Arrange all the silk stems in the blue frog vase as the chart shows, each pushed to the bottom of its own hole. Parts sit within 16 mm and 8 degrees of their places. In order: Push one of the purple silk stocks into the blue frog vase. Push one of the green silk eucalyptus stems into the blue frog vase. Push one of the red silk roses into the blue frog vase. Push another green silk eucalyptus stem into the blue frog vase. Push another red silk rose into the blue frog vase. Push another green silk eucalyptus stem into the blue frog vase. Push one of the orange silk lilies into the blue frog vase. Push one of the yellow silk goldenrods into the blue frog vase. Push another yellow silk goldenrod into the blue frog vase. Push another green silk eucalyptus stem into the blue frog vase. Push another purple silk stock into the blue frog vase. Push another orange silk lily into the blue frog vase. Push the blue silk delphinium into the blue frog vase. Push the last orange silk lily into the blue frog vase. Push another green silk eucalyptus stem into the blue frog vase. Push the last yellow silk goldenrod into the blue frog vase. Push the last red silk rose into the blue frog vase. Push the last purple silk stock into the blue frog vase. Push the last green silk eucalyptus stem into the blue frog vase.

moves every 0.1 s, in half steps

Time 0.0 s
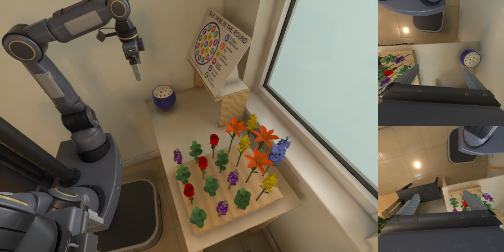C551 R447605254500600500480500598110e372565265 L441605408500600500480500598110e367562387

R498498500 L498500500
B501495500
B502483500
B504468500
L501496490 B507455500
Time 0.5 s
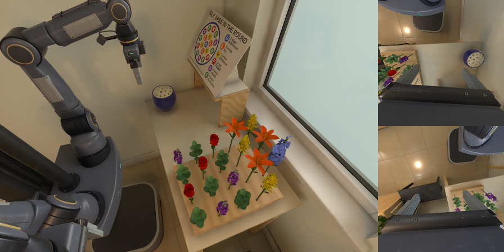C551 R450604246500600500480500598110e374565258 L443605399500600500480500598110e369562380

B508448500
B508448500
R496498506 B507452500
B505465500
B503479500
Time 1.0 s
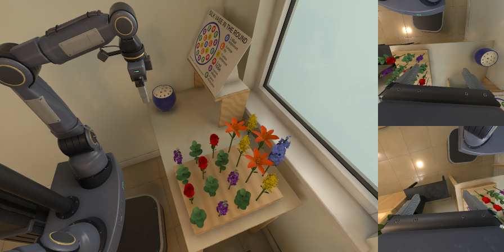C551 R459605221500600500480500598110e383565234 L453605375500600500480500598110e378562356

hold
hold
hold
hold
hold
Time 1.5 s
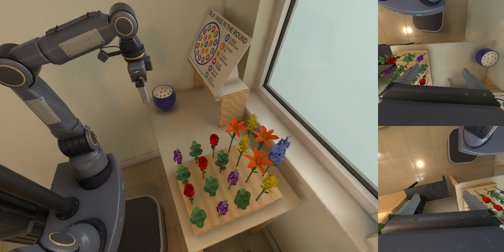C551 R459605222500600500480500598110e384565232 L453605375500600500480500598110e379562354

hold
hold
L495500512
L495500524500498500500
L494504542500494500500
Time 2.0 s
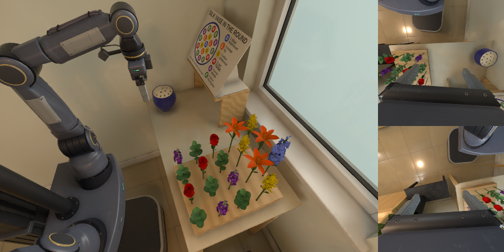C551 R459605222500600500480500598110e384565232 L452605378500600500479500598110e379562355

L493512560502488498500
L490526576504478496500
L489536586504470496500
L490542582504466498500e516502503
L490544580506464498500
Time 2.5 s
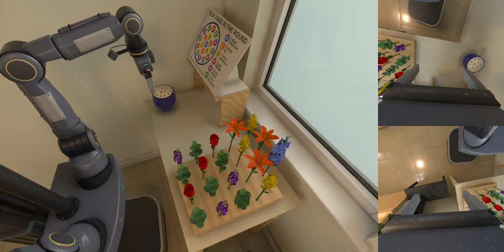C551 R459605222500600500480500598110e384565232 L450614399501600503455497589110e381562359

L492544572506464496500
L492544570506466494500
L490546570506464496500
L490544570506464496500
L490544566504466496500
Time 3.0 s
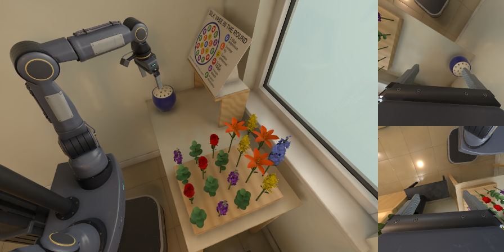C551 R459605222500600500480500598110e384565232 L448627418502600509428495569110e388563360

L490546568504464494500
L490546568504466494500
L490546570504466494500
L490546570504464494500
L490546572502464494500
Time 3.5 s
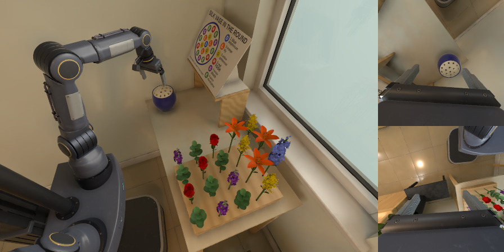C551 R459605222500600500480500598110e384565232 L446640437503599513409497541110e400567365

L490548572502464494500e559528529
L488550571502466494500e558532535
L490550572502466494500
L490550574500466492500
L490552574500466492500
